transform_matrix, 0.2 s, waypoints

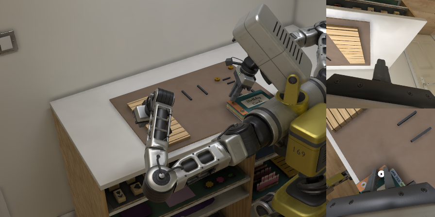R 392 -120 74, 25 35 -90, 82 -58 0, 17. L 410 330 169, 60 0 -80, 25 95 19, 0. Base. Camera -652 1076 1172, 63 -50 -59, -65 -76 -5
right matrix: 0.520 0.817 0.250 0.392 0.738 -0.577 0.351 -0.120 0.430 0.002 -0.903 0.074; gripper: 0.017
left matrix: -0.758 0.254 0.601 0.410 0.320 0.948 0.002 0.330 -0.569 0.193 -0.799 0.169; gripper: 0.000
base: 0.000 0.000 0.000

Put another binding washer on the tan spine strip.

right matrix: 0.520 0.817 0.249 0.393 0.738 -0.577 0.350 -0.117 0.430 0.002 -0.903 0.068; gripper: 0.013
left matrix: -0.759 0.259 0.597 0.411 0.321 0.947 -0.003 0.329 -0.566 0.189 -0.802 0.169
